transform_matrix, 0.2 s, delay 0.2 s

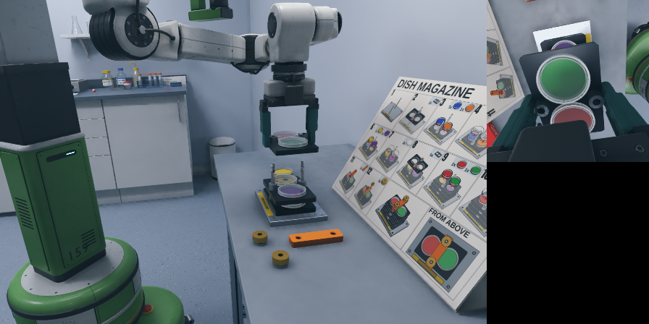R 657 107 155, 0 0 -100, -78 -63 0, 86. Base. Camera 922 -524 333, -49 81 -31, 86 50 -4
matrix: 0.627 -0.779 -0.002 0.657 -0.779 -0.627 -0.001 0.107 0.000 0.003 -1.000 0.155; gripper: 0.086
base: 0.000 0.000 0.000

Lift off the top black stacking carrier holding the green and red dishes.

matrix: 0.627 -0.779 -0.003 0.662 -0.779 -0.627 -0.001 0.156 -0.001 0.003 -1.000 0.252; gripper: 0.076
